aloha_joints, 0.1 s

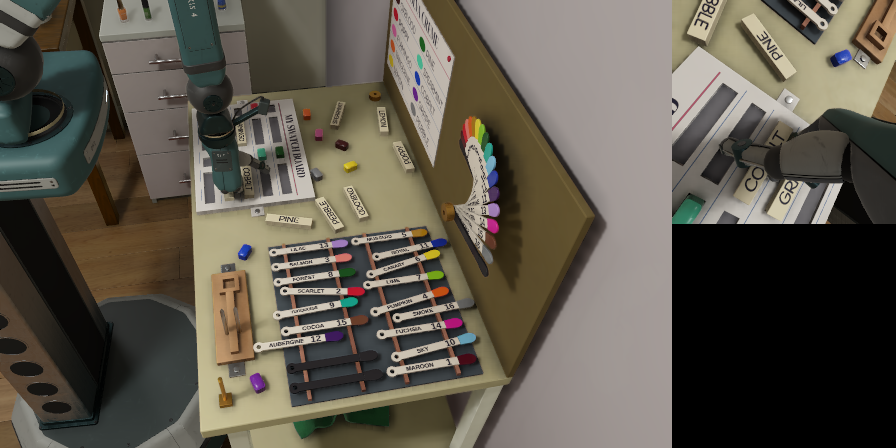R joints -10 37 141 2 104, 359 80 818, 5 60 -80, -7 -80 -60, 0, tips 75 32 111, 21 45 118, 5 40 64. Torso joints 675. Base. Camera 444 -781 1633, 9 66 -75, 99 -12 2
[-0.168, 0.651, 2.455, 0.036, 1.822, 0.00, 0.075, 0.032, 0.111, 0.021, 0.045, 0.118, 0.005, 0.040, 0.064, 0.675, 0.000, 0.000, 0.000]

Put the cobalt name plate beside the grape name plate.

[-0.166, 0.645, 2.461, 0.037, 1.820, 0.00, 0.075, 0.032, 0.111, 0.022, 0.045, 0.119, 0.005, 0.040, 0.064, 0.675, 0.000, 0.000, 0.000]
